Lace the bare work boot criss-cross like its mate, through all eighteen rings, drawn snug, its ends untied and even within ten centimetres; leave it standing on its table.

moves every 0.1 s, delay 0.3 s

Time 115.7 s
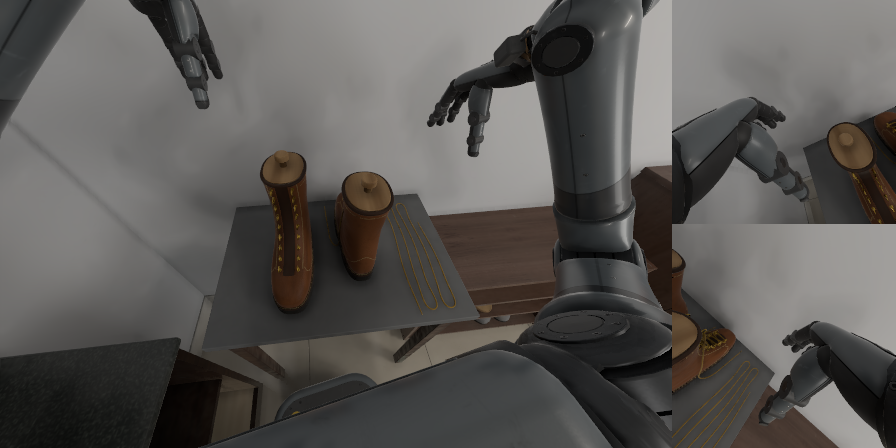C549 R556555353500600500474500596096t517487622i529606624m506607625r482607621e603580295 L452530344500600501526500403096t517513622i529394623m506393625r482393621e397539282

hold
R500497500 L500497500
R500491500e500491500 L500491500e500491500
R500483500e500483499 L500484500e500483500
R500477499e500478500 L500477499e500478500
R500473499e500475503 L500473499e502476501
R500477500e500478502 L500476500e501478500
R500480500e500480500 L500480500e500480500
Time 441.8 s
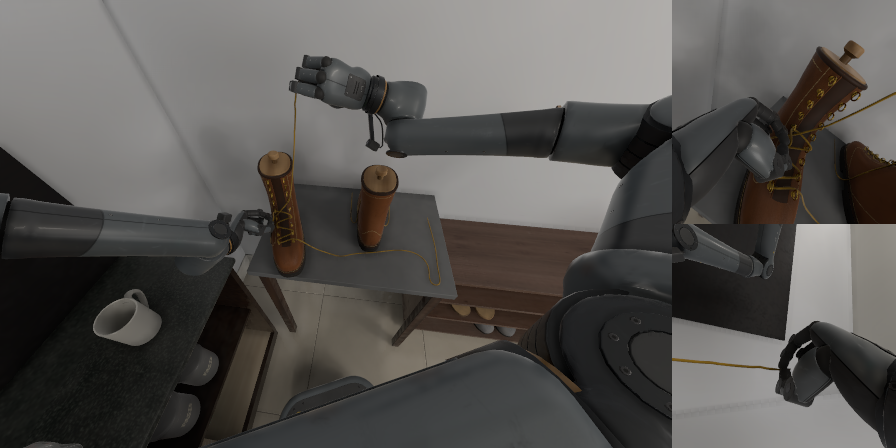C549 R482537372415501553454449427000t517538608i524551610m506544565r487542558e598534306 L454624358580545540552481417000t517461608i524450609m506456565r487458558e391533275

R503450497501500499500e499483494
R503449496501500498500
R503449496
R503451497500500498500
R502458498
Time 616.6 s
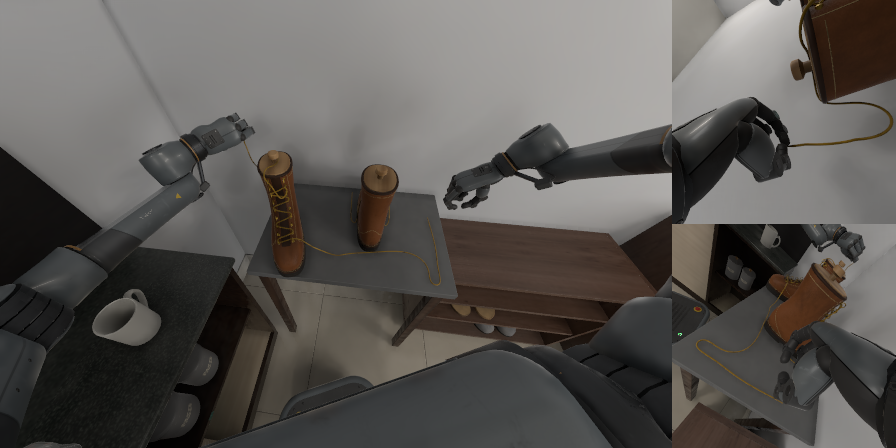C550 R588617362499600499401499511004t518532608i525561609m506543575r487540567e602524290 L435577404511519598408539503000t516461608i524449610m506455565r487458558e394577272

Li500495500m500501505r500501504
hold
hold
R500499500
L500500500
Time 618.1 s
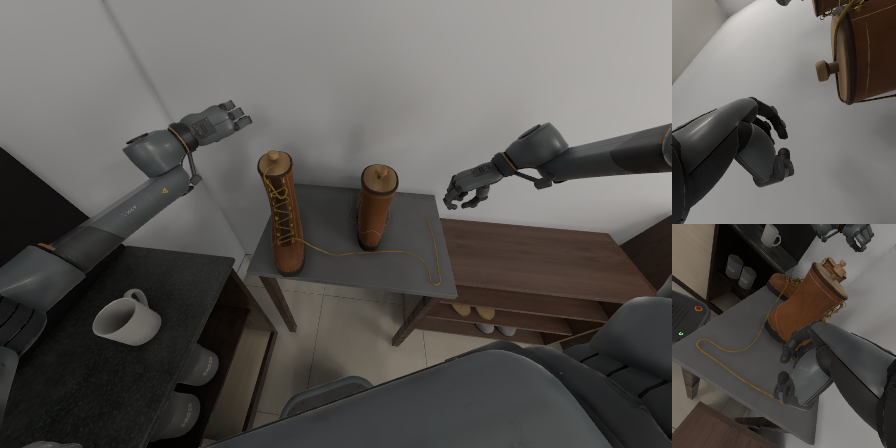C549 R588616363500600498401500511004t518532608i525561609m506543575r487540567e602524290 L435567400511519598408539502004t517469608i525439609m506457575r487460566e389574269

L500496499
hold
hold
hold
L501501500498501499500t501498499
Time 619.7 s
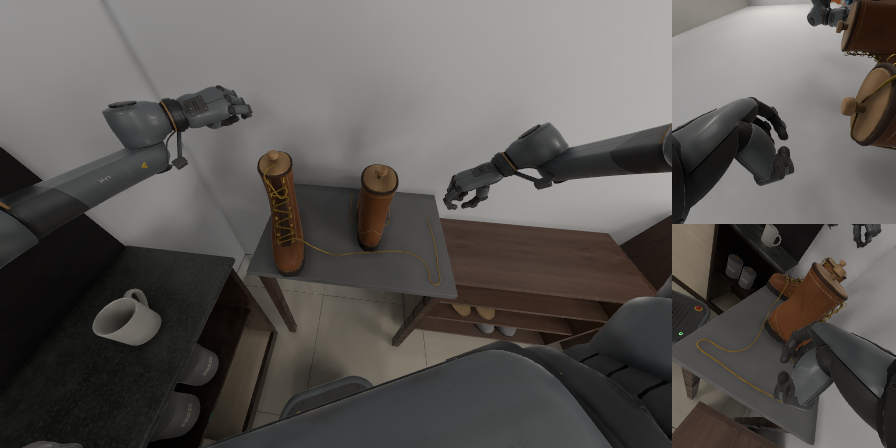C549 R588616363500600499401500511004t518532608i525561609m506543575r487540567e602524290 L440566397529551581414551498002t518467608i525440609m506456575r487460567e388553274

L509506502482500501500
L509506502481499502500
L509505503481497503500
L509505503482496504500
L509506502483494505500
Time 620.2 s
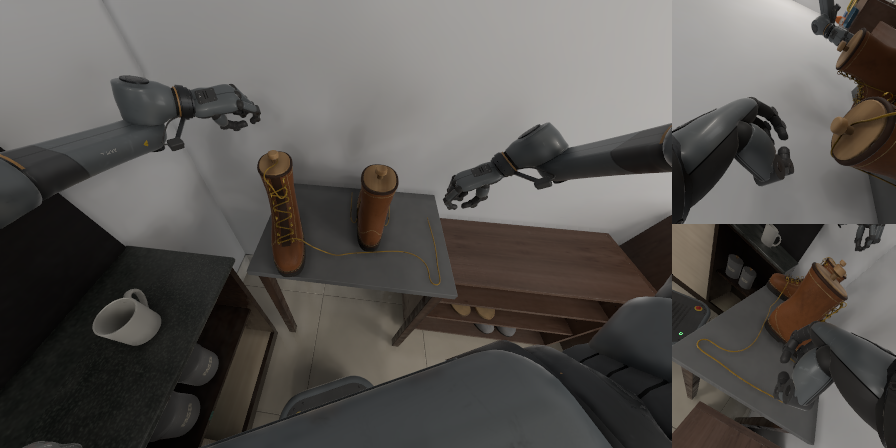C549 R588616363500600499401500511004t518532608i525561609m506543575r487540567e602524290 L445570397532576557414548484002t518467608i525440609m506456575r487460567e397543283

L509506502484493506500
L509506502485492506500
L510506502485490506500
L509506502486489506500
L509506502488488507500
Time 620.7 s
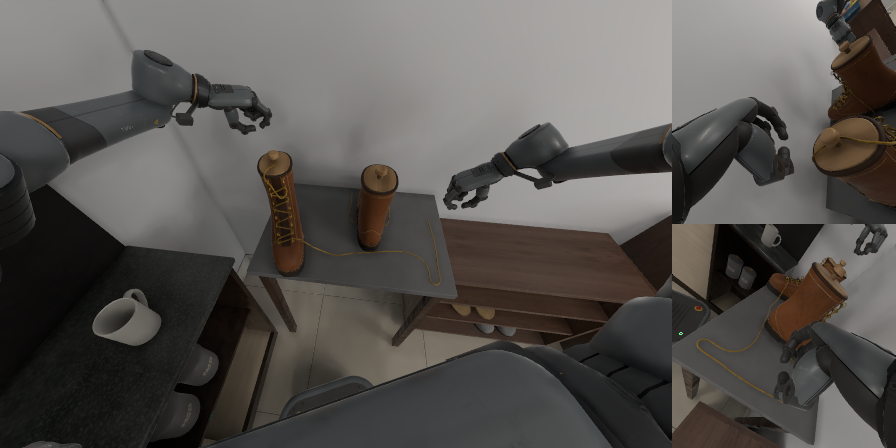C549 R588616363500600499401500511004t518532608i525561609m506543575r487540567e602524290 L449574398521593530413532462002t518467608i525440609m506456575r487460567e410537290

L509507502489488507500
L508508502490488506500
L506513502493490505500
L504516501496493504500
L502516500
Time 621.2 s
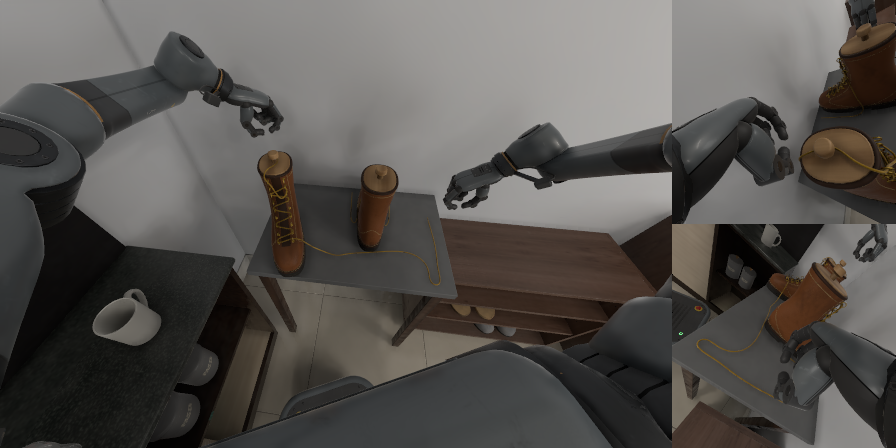C549 R588616363500600499401500511004t518532608i525561609m506543575r487540567e602524290 L453578398506600508421509439002t518467608i525440609m506456575r487460567e422534295

L500513500
L499508500500500500500
hold
hold
hold
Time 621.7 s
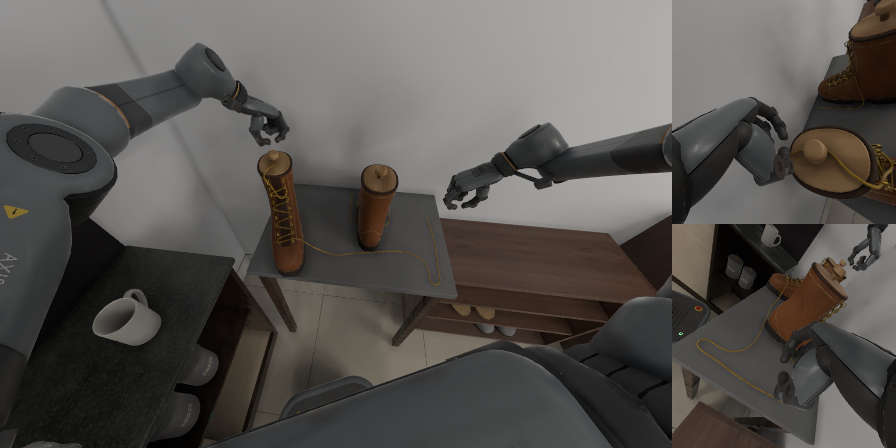C549 R588616363500600499401500511004t518532608i525561609m506543575r487540567e602524290 L455586398499600501428500431002t518467608i525440609m506456575r487460567e426536297

L500503499
L500507499
L500511500
L500512500500499499500
L500510500
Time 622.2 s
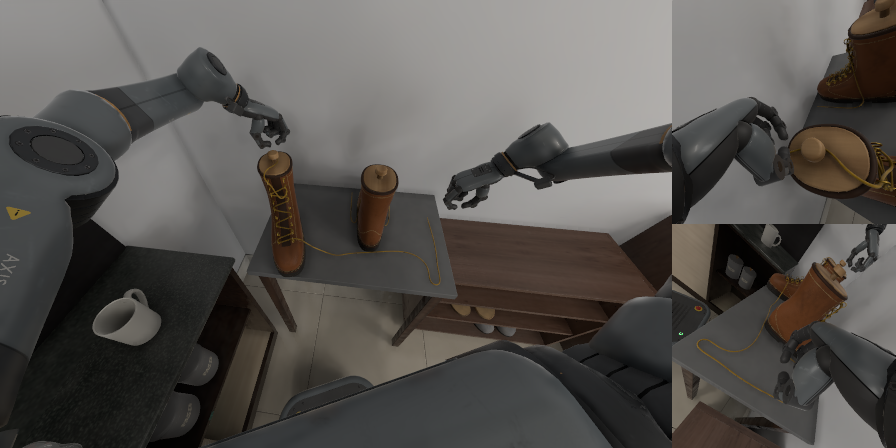C549 R588616363500600499401500511004t518532608i525561609m506543575r487540567e602524290 L455587398499600501428500431002t518467608i525440609m506456575r487460567e426537297

L500506499
hold
L500500500
hold
hold
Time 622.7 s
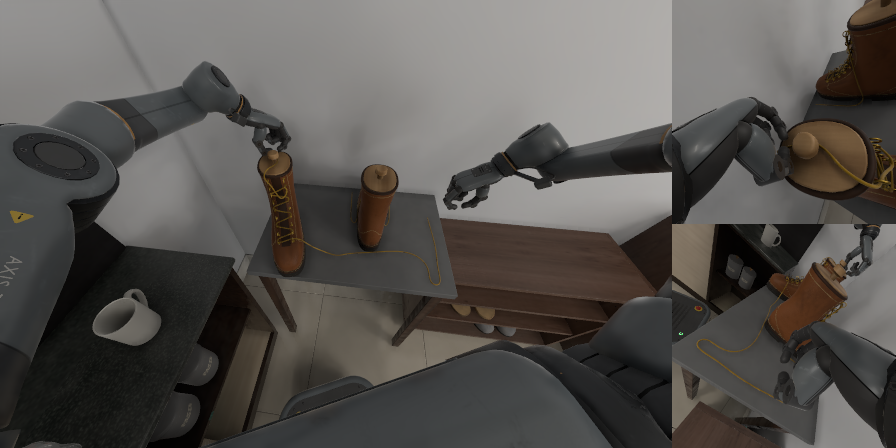C549 R588616363500600499401500511004t518532608i525561609m506543575r487540567e602524290 L456593398500600501428501430002t518467608i525440609m506456575r487460567e425538297

hold
L499501500
L499502500
L500503500
L500503500
L500503500
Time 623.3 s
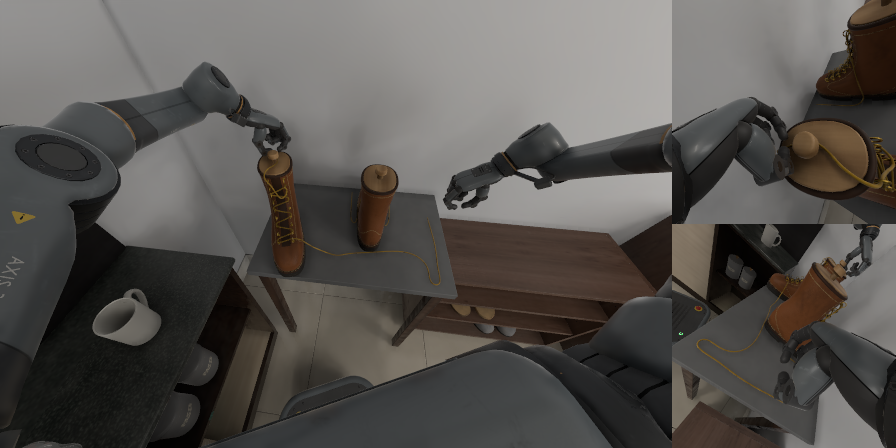C549 R588616363500600499401500511004t518532608i525561609m506543575r487540567e602524290 L455593398500600501429501430002t518467608i525440609m506456575r487460567e425539297

L500502500
L500500500
hold
hold
hold
hold
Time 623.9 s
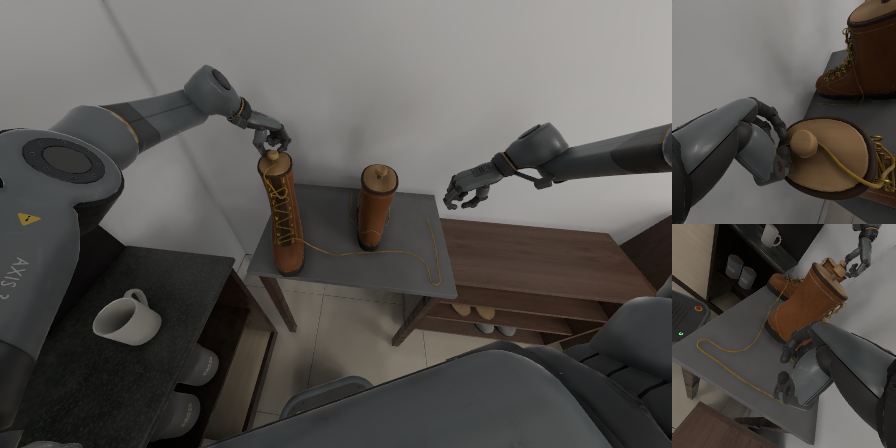C549 R588616363500600499401500511004t518532608i525561609m506543575r487540567e602524290 L455594399500600501428501430002t518467607i525441609m506456575r487460567e425540297

hold
L500500499
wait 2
L500501500
Lt500499500i500502500
L500502500t500495500i500505500
hold
Li500505500
Lt500497500i500505500
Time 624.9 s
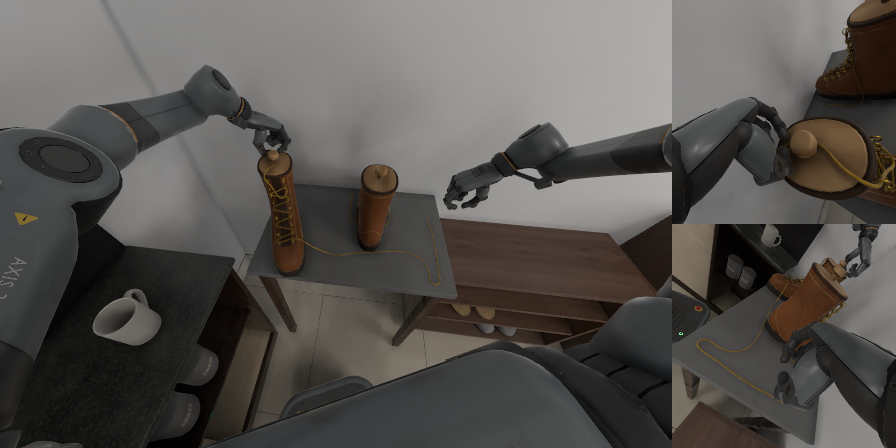C549 R588616363500600499401500511004t518532608i525561609m506543575r487540567e602524290 L455594398500600501429501430001t518466607i525442609m506456575r487460567e425540297

Lt500497500i500505500
Li500504500
Lt500496500i500505499
hold
L499502500t500500499i500501499
Lt500497498i500504497m500500499r500500499
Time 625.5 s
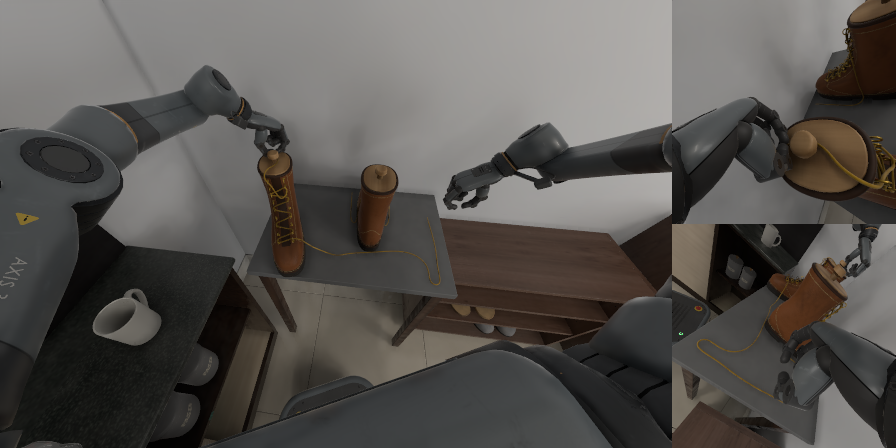C549 R588616363500600499401500511004t518532608i525561609m506543575r487540567e602524290 L455594399500600501429501430000t518461608i524449610m506456575r487460567e425540297

Lt501496498i500505497m500500497r500500497
hold
Lm500500497r500500497
Lm500500497r500500497
Lm500500497r500500497
Lm500500497r500500497
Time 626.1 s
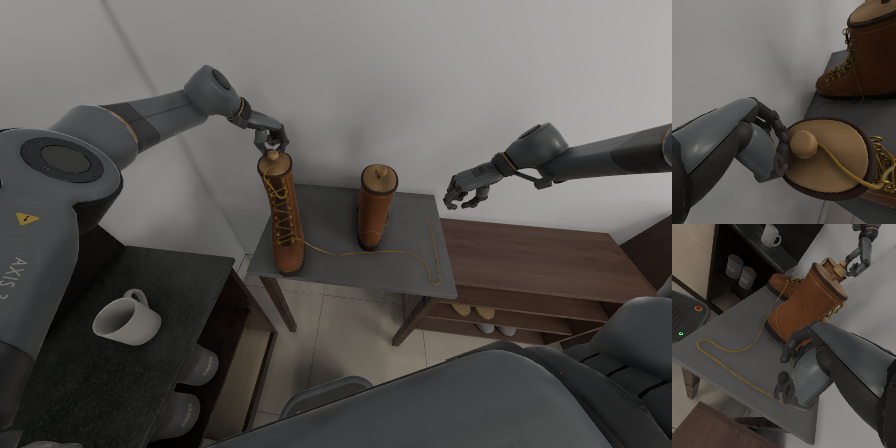C549 R588616363500600499401500511004t518532608i525561609m506543575r487540567e602524290 L455594399500600501429501430000t517461608i524449609m506456572r487460564e425540297

Lm500500497r500500497
Lm500500497r500499498
Lm500500497r500499498
L499500500m500499498r500499499
L499499501r500499499
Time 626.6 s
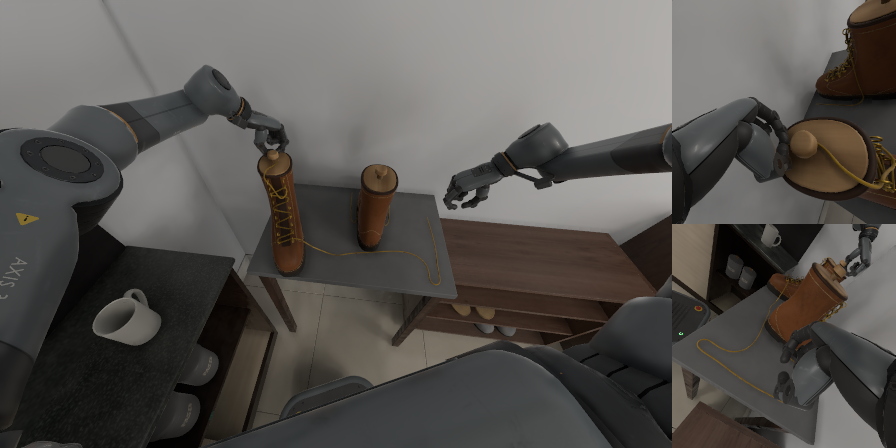C549 R588616363500600499401500511004t518532608i525561609m506543575r487540567e602524290 L455594399500600501429501430000t517461608i524449609m506456568r487460560e425540297

L498497503502500502500
L497496504505500503500
L496495506509500505500
L495497507513500507500
L495497509515500509500
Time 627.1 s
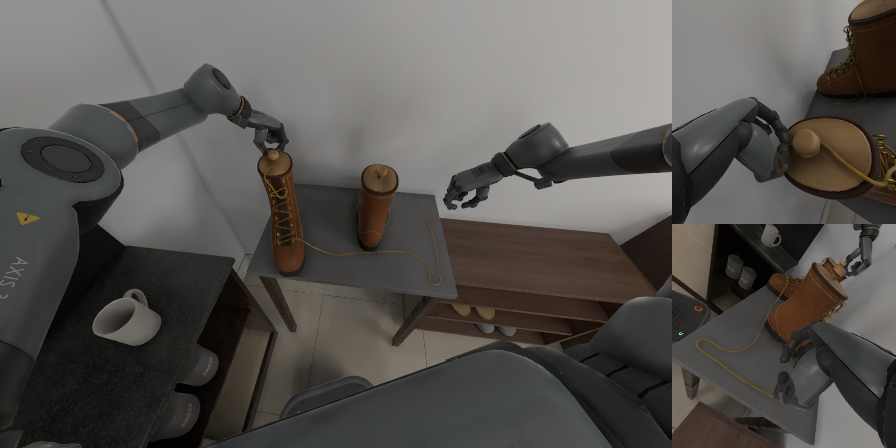C550 R588617363500600498401500511004t518532608i525561609m506543575r487540567e602524290 L455593399498600503428501430000t517461608i524449610m506455565r487458558e425539297

L495499510516500509500
L494499511517501509500
L494500510517500509500
L494499510515500509500
L495500509513500508500
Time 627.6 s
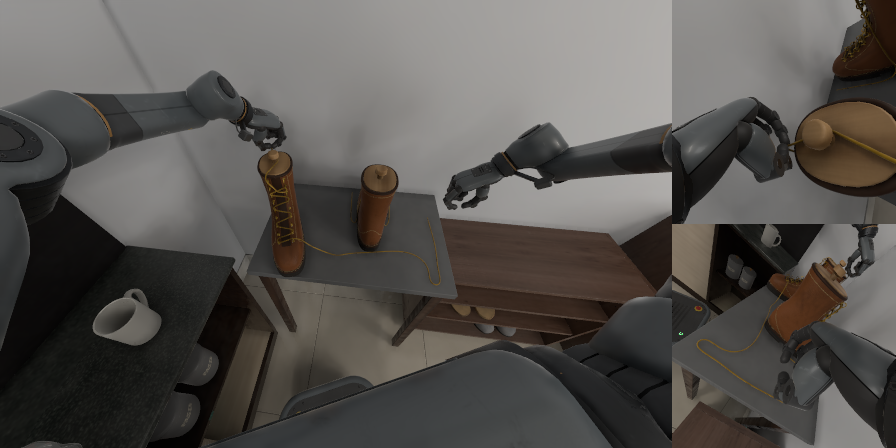C549 R588616363500600499401500511004t518532608i525561609m506543575r487540567e602524290 L452592405485595528428509431000t517461608i524450610m506455565r487458558e420532294

L495500507510500505500
L495500505506500503500
L496501504
hold
hold
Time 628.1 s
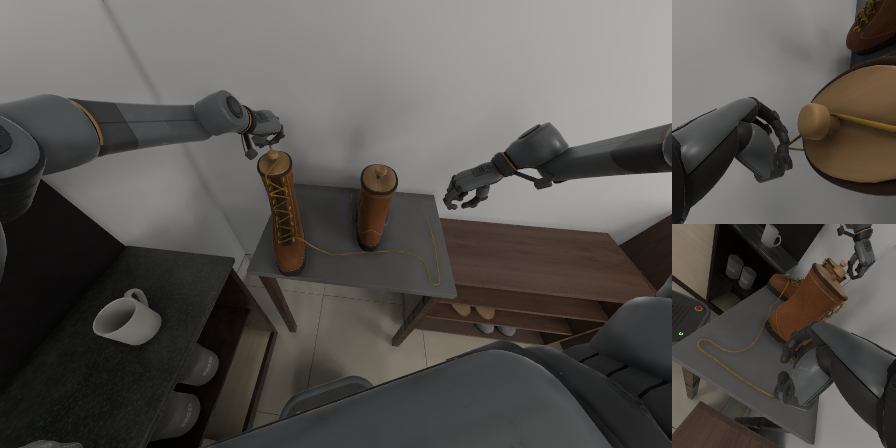C549 R588616363500600499401500511004t518532608i525561609m506543575r487540567e602524291 L449591410473583550426515435000t518461608i524450609m506455565r487458558e416530292

hold
hold
L497501503
L496501505
L495500506
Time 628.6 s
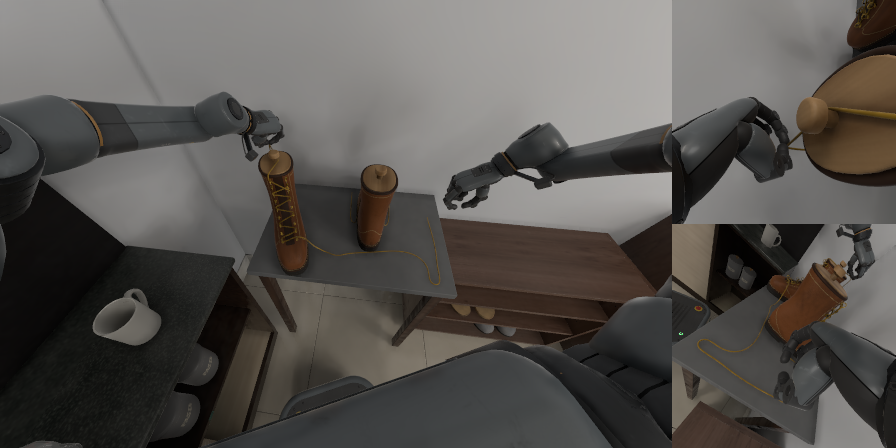C549 R588616363500600499401500511004t518532608i525561609m506543575r487540567e602524291 L449591410472582551426515435000t518461608i524450609m506455565r487458558e416530292

L495500506
L495501506
L495501507
L494501506
L495501505
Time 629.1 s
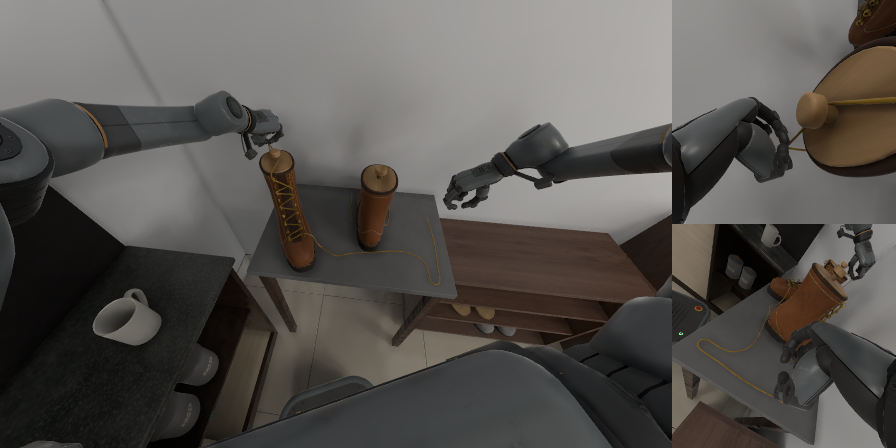C549 R588616363500600499401500511004t518532608i525561609m506543575r487540567e602524291 L448591412473582551426515435000t518461608i524450609m506455565r487458558e417531293

L500500500
hold
hold
L499501500
hold
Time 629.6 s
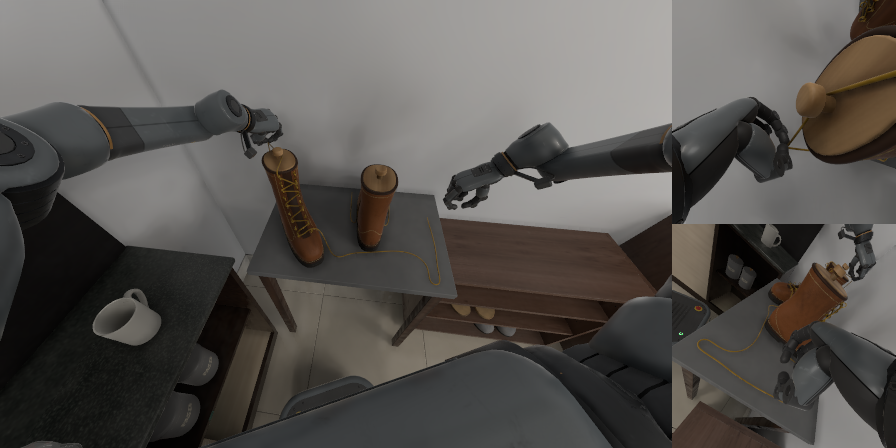C549 R588616363500600499401500511004t518532608i525561609m506543575r487540567e602524290 L448591413472582551426515435000t518461608i524450610m506455565r487458558e417533293

hold
L499500500
hold
hold
hold
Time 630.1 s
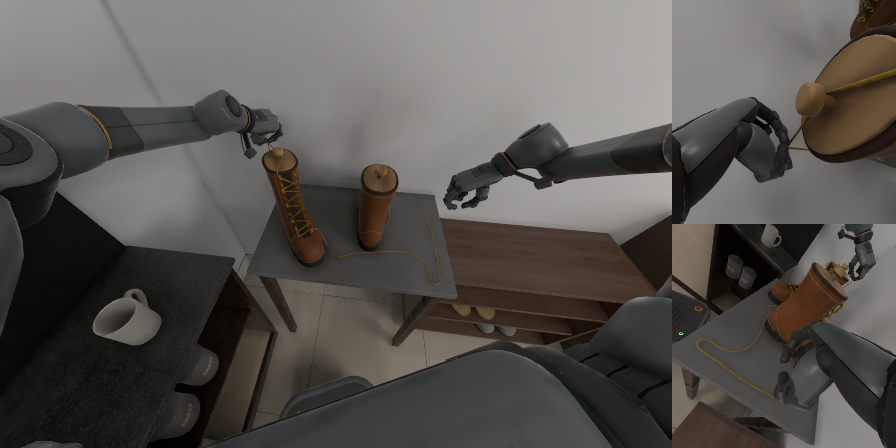C549 R588616363500600499401500511004t518532608i525561609m506543575r487540567e602524290 L447591413472582550426515435000t518461608i524450610m506455565r487458558e417533293

hold
hold
hold
hold
hold
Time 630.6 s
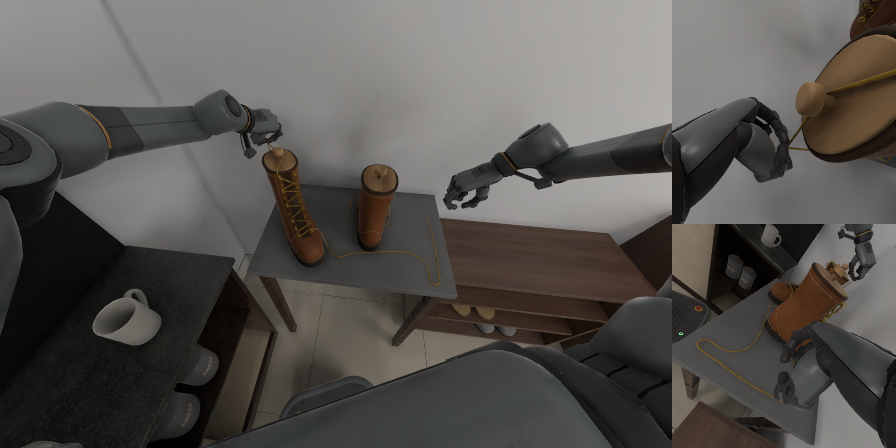C549 R588616363500600499401500511004t518532608i525561609m506543575r487540567e602524290 L447591413472582550426515435000t518461608i524450610m506455565r487458558e417533293

hold
hold
hold
hold
hold
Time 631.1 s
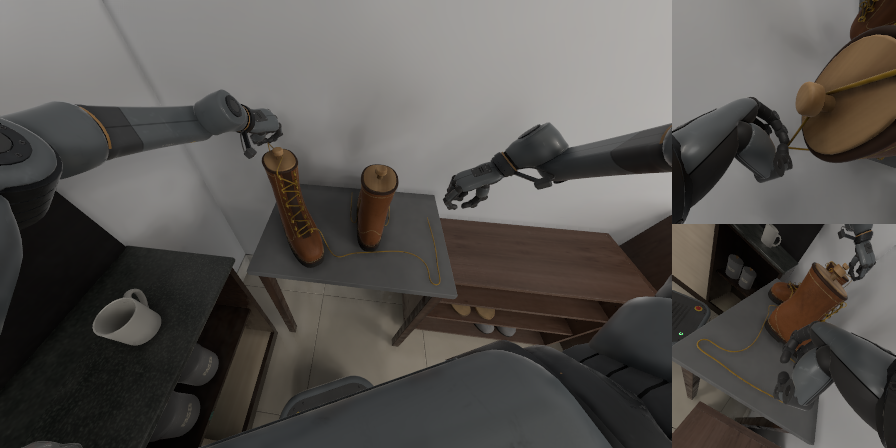C549 R588616363500600499401500511004t518532608i525561609m506543575r487540567e602524290 L447591413472582550426515435000t518461608i524450610m506455565r487458558e417533293

hold
hold
Lt500496498i500504497
L500501499t500500499i500499498m500501503r500501503
L500502499t500504499i501493499m500501507r500502506
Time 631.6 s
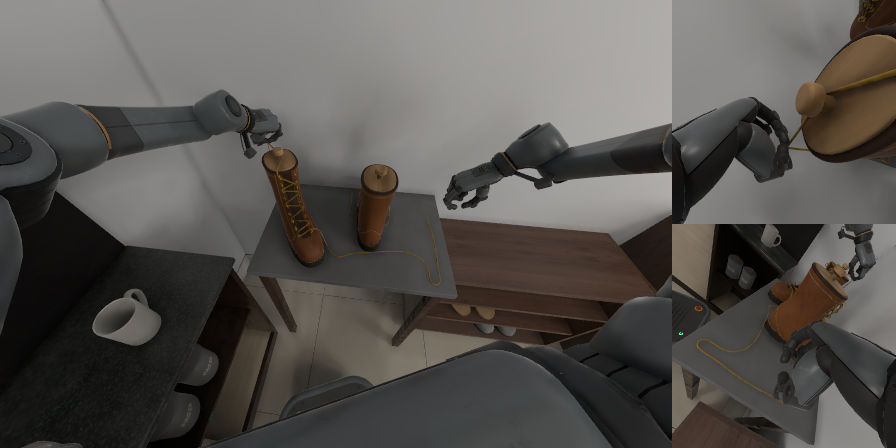C549 R588616363500600499401500511004t518532608i525561609m506543575r487540567e602524290 L447591413472582550426515435000t518461608i524450610m506455565r487458558e417533293

L500502499t500507500i501490500m500501508r500501508
L500502499m500500506
L500500499m500500504r500500503
L501497497
L503492495
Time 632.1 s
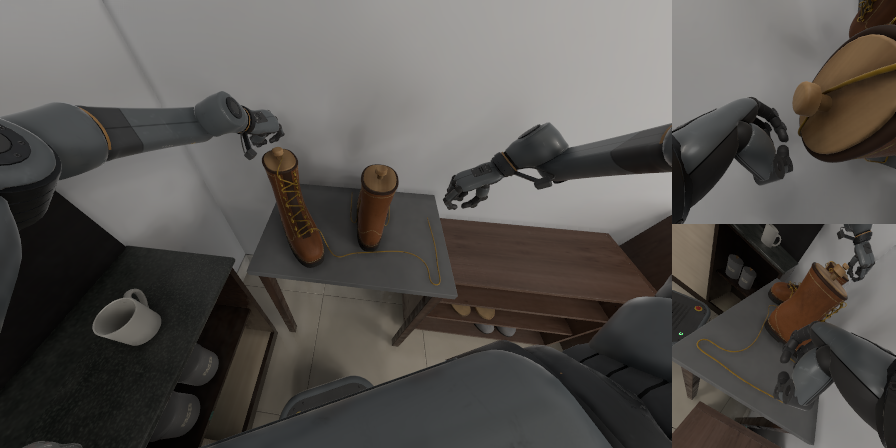C549 R588616363500600499401500511004t518532608i525561609m506543575r487540567e602524290 L448592412472582550426515435000t517466607i525442609m506457572r487460565e417533293

L505486490
L505480486500501500500
L502477480500504500500
L497476474501508500500
L492476466502513501500
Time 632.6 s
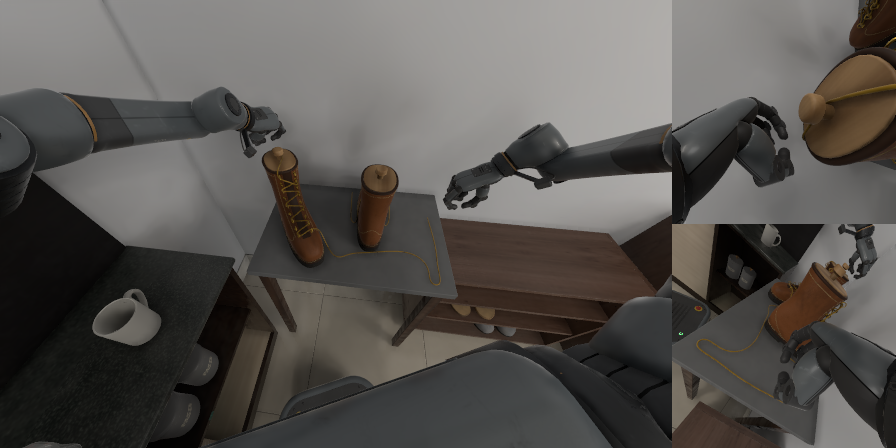C550 R588617363500600498401500511004t518532608i525561609m506543575r487540567e602524290 L449588409473582551426515435004t517468608i525439609m506457575r487460567e416528291

L487475460503516501500
L484475456505516500500
L484474454507515499500
L484473454508513499500
L485475455509510500500
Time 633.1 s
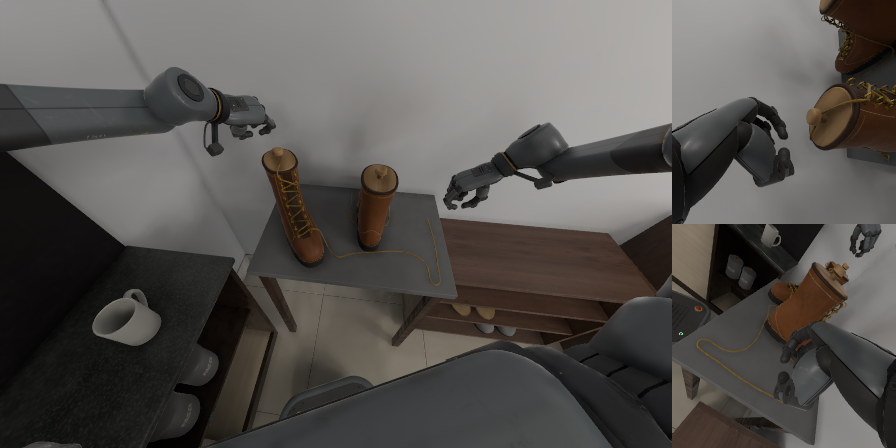C549 R588617363500600498401500511004t518532608i525561609m506543575r487540567e602524290 L446574392483579559414517452004t517468608i525439609m506457575r487460567e400520278

L490482459510508501500
L497492465510505501500
L509509475509502501500
L521525485509500502500
L529536493509498504500
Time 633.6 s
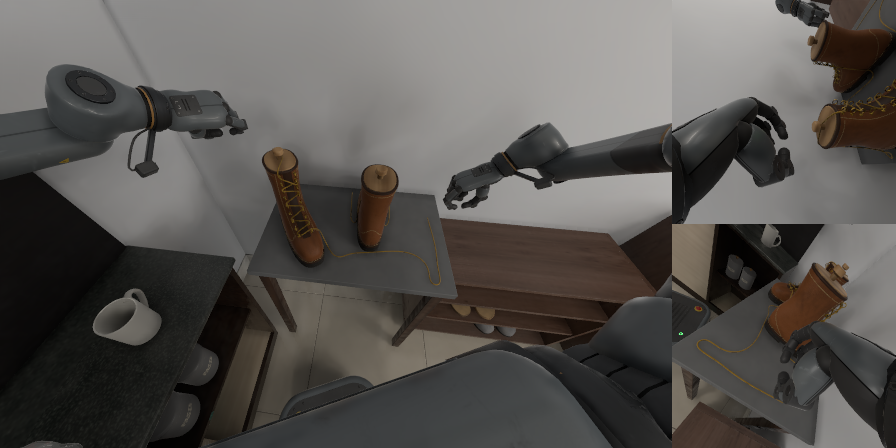C549 R588616363500600498401500511004t518532608i525561609m506543575r487540567e602524290 L440562369495567574406523473004t517468608i525439609m506457575r487460567e380526254

L534542496508496505500
L537543496507494507500
L537543496506493509500
L536543497505492511500
L535543497503491511500
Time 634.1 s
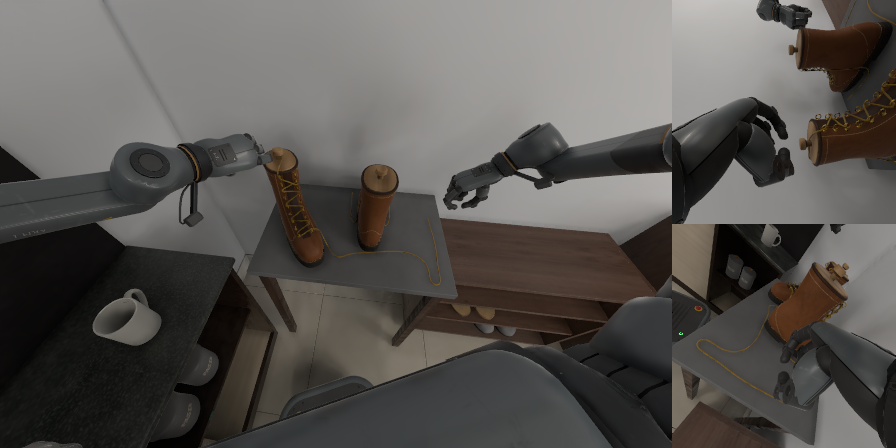C549 R588616363500600499401500511004t518532608i525561609m506543575r487540567e603524290 L453578363489553584406521474004t517468608i525439609m506457575r487460567e378530253

L530539498501492511500
L525532497500493511500e536504537
L517520498500495508500e528502525
L509510499e517501513
L503504499499499501500e505500504
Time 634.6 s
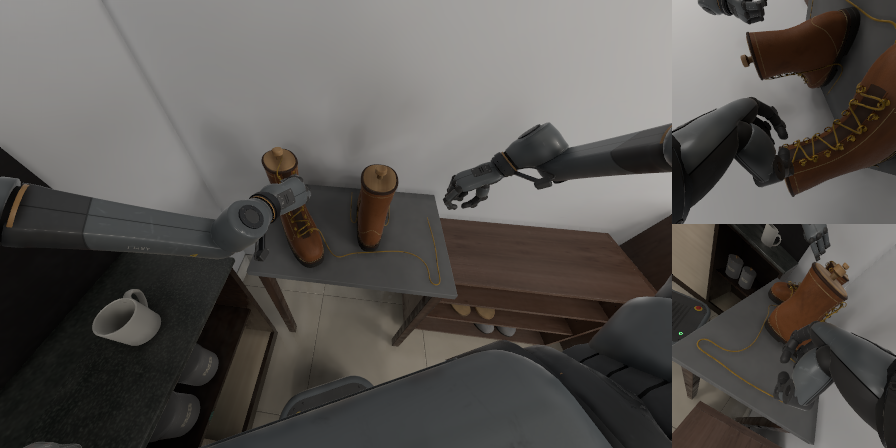C550 R588617363500600499401500511004t518532608i525561609m506543575r487540567e602524290 L470600361467544584408505461004t517468608i525439609m506457575r487460567e396528277

hold
L500500500
hold
L501500500
hold
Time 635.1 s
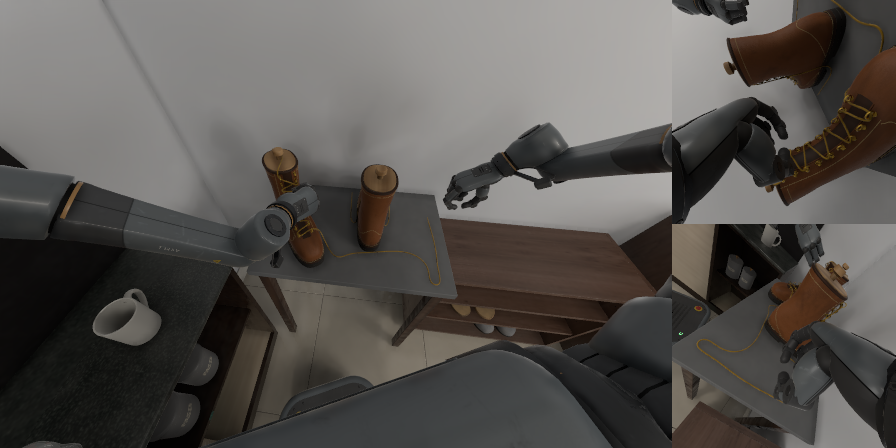C549 R588616363500600499401500511004t518532608i525561609m506543575r487540567e602524290 L474604361462542582409500458004t517468608i525439609m506457575r487460567e404528285

Lt500501501i500499501
Lt500507507i501490510m500499511r500501505
Lt500519515i502473516m500489531r500497526
Lt500535514i503461512m500460546r498471550
Lt500533508i503467504m500440537r496443549
Lt500525501i502483499m500447519r495442529
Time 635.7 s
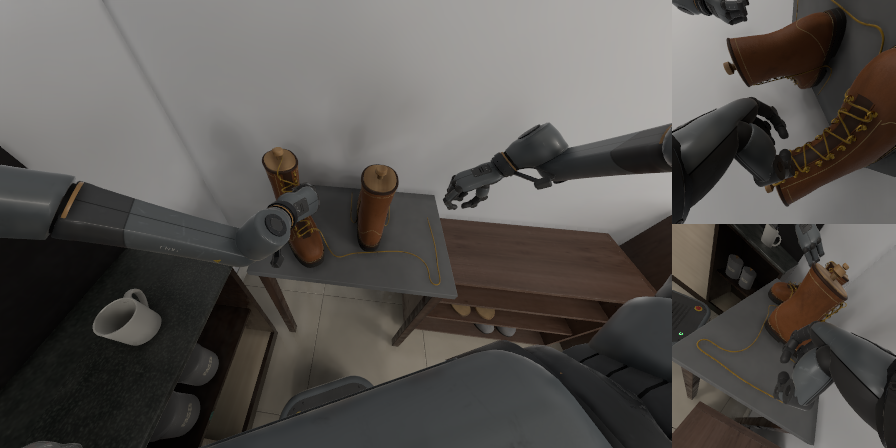C549 R588617363500600499401500511004t518532608i525561609m506543575r487540567e602524290 L474604361462542582409500458010t517472612i526434616m506457581r487461569e404528285

Li501494499m500471503r496458506
Lt500507498i500497499m500490499r498483498
Lt500503499r499491498
Lm500498500
hold
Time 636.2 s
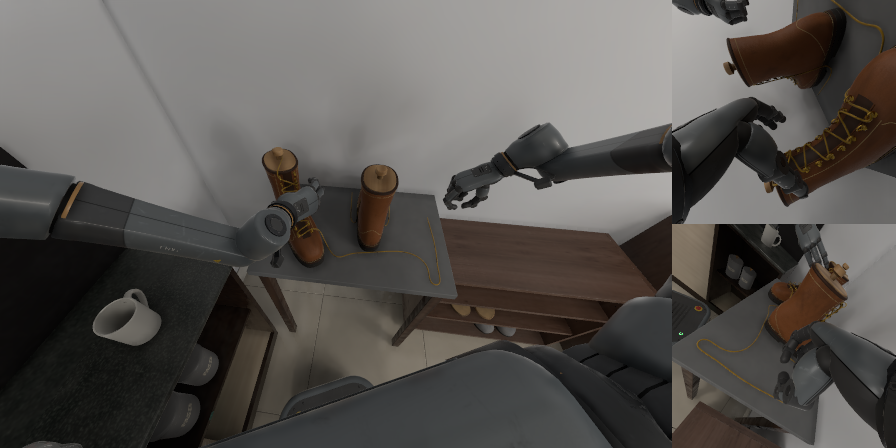C549 R588617363500600499401500511004t518532608i525561609m506543575r487540567e602524290 L474604361462542582409500458096t517511623i529396624m506395625r483399622e404528285

hold
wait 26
L498506505
L496512511
L492518519501500500500
L489521526e504517507
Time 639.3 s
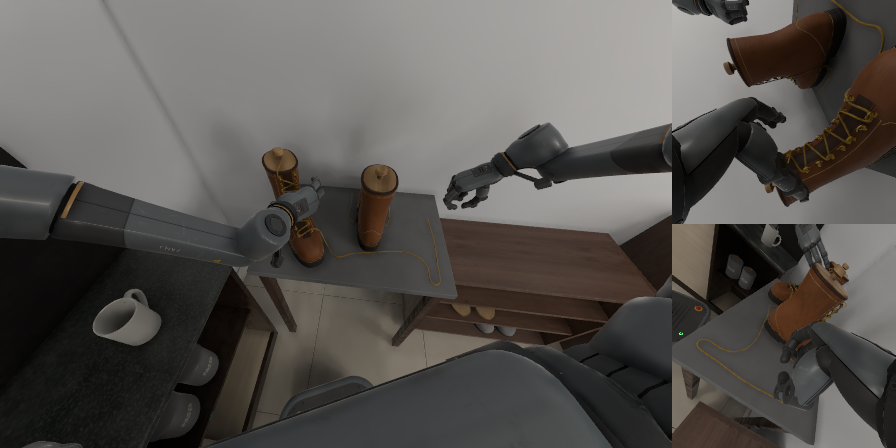C549 R588617363500600499401500511004t518532608i525561609m506543575r487540567e602524290 L474604361462542582409500458096t517513622i529396624m506393625r482393621e404528285

L487520529
L486517530
L486515528
L487513525500500500500
L490510520e503510503
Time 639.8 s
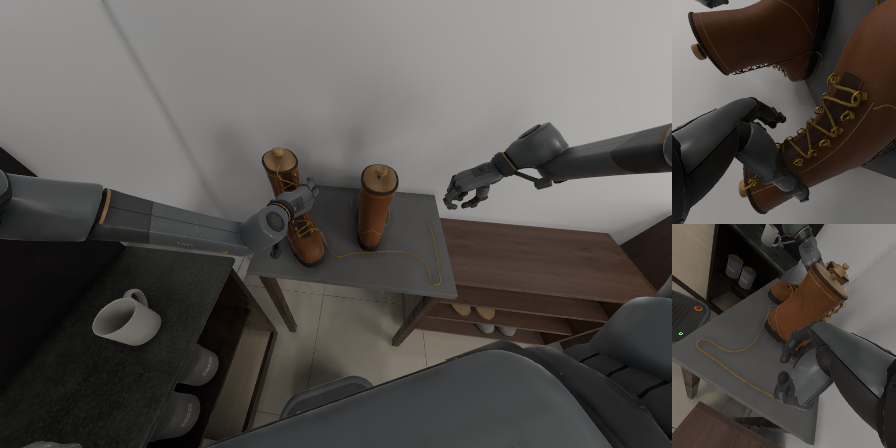C549 R588616363500600499401500511004t518532608i525561609m506543575r487540567e602524290 L468614374462541582409500458096t517513622i529396624m506393625r482393621e405536288

L494507514e504506503
L497503507
hold
hold
hold
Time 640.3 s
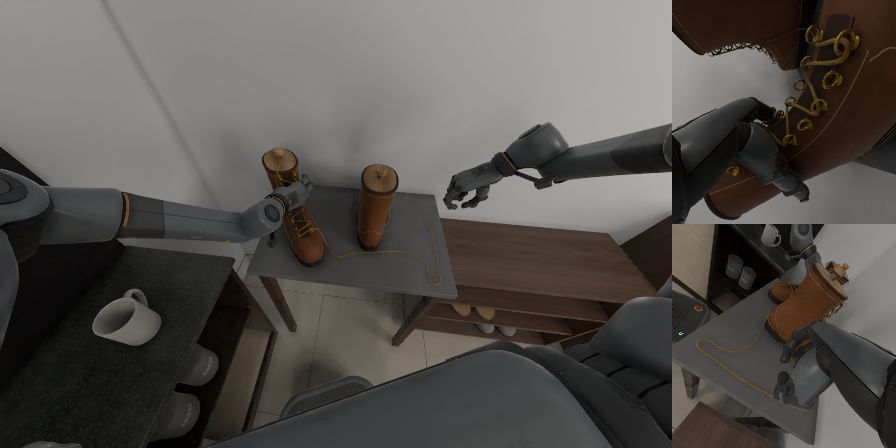C549 R588616363500600499401500511004t518532608i525561609m506543575r487540567e602524290 L463620385461541582410500457096t517513622i529396624m506393625r482393621e407544289

L500500500
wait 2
Lt500490502i500503501m500504500r500504500
Lt500484502i499508501m500510500r501510500
Lt500483501i499511500m500512500r501512500
Lt500491500i499509499m500511500r501512500
Lt500502500i501494498m500511500r501512500
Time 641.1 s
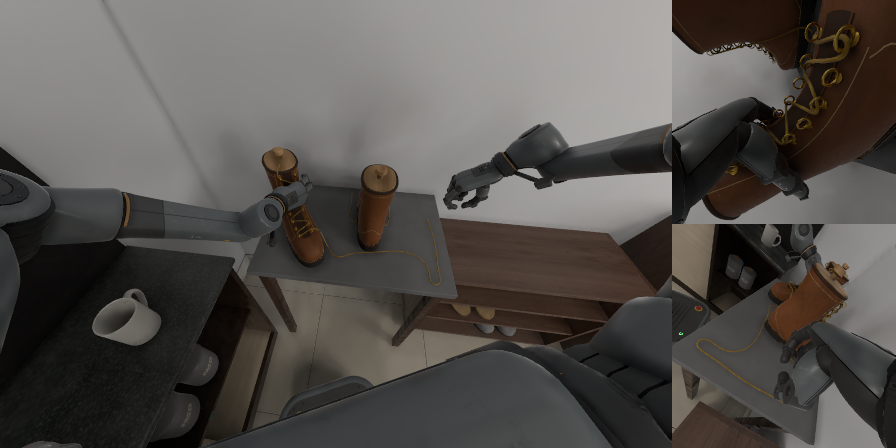C549 R588616363500600499401500511004t518532608i525561609m506543575r487540567e602524290 L463620385461541582409500458095t517508623i529398625m506395625r482395621e407544290

Lm500507500r500501500
Lt500487501i500503501m500501500r500501500
Lt501471500i499515501m500500499r500501500
Lt502460498i498521502m500504500r500505500
Lt502464498m500507500
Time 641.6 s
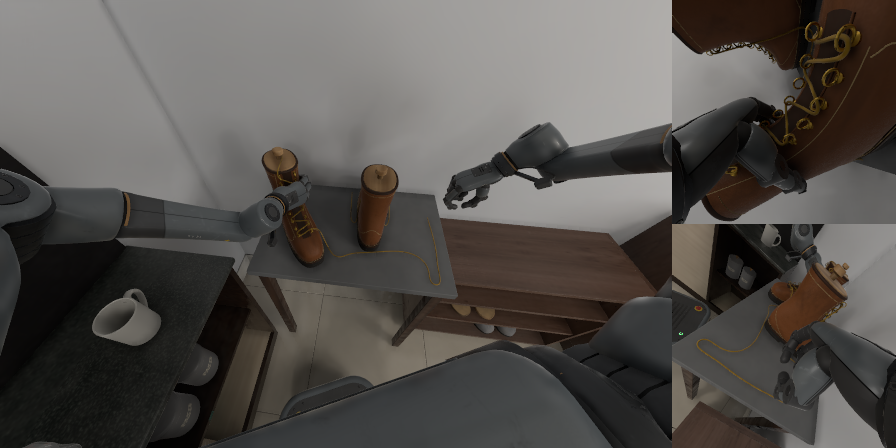C550 R588617363500600498401500511004t518532608i525561609m506543575r487540567e602524290 L463620386461542582409500458086t517506623i529398625m506408625r483407621e407544289

Lt502467498i499515501m500509500
hold
hold
hold
L501495500
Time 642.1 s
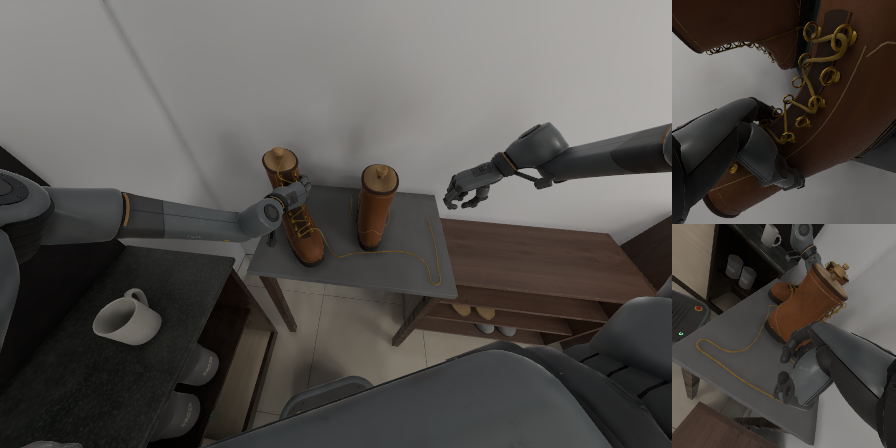C549 R588616363500600499401500511004t518532608i525561609m506543575r487540567e602524290 L463620385461541582410500457078t516500624i528406626m506406625r483405620e407544290

L501491500
L500485498500503500500
L498480496501506499500
L494480494502510498500
L491482491502514499500t496467498i499516501r501507501
L489488490501515499500t494468497i499517501
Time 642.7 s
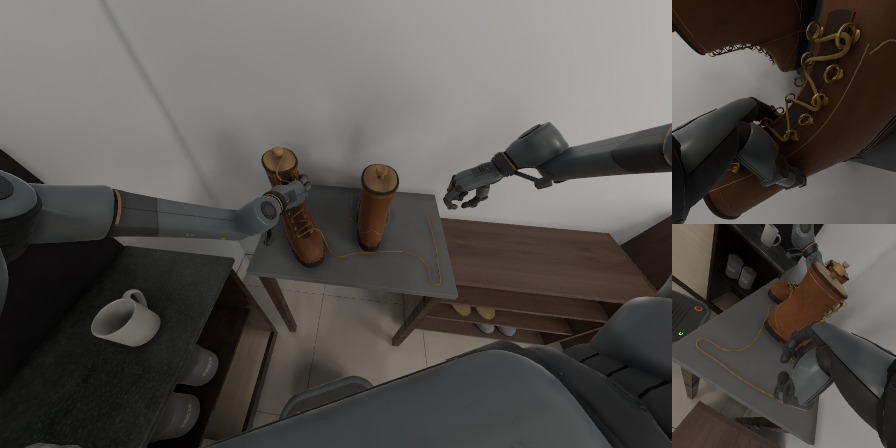C550 R588617362500600498401500511004t518532608i525561609m506543575r487540567e602524289 L463618384464543583408499461078t520500624i528405625m506406625r483405620e406542288

L492494491501515499500t491468497i499518501
R499499499 L492499493501511500500e479532478
L491503494501507502500t489469497i499519501e489517486
L492504497e495508493
R501499497 L497502498t488469496i499519501r501505500e498504497
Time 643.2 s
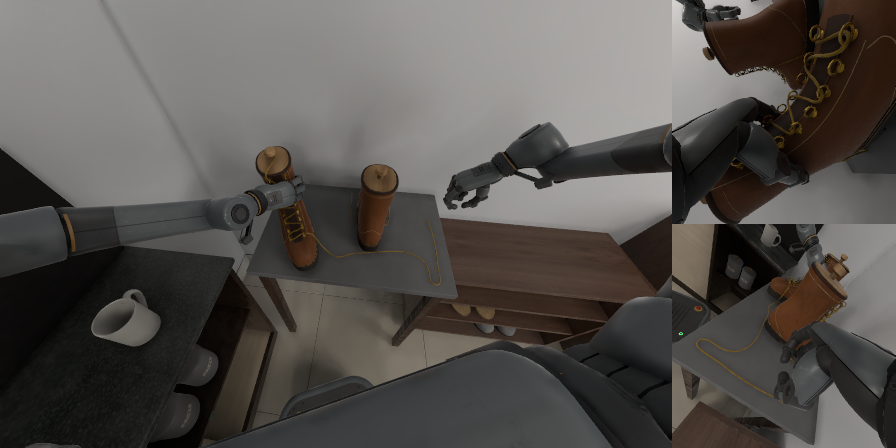C550 R588617362500600498401500511004t518532608i525561609m506543575r487540567e603524290 L460615380486543589401502484077t524498624i528403625m506405625r483407621e392550278

R501499498 L500499498500502501500e502500502
L500498497
Lt491470497i499520501m501510499r502507501
Li499519501m501511499r502507501
Lt492470497i499519501m501511499r502507501
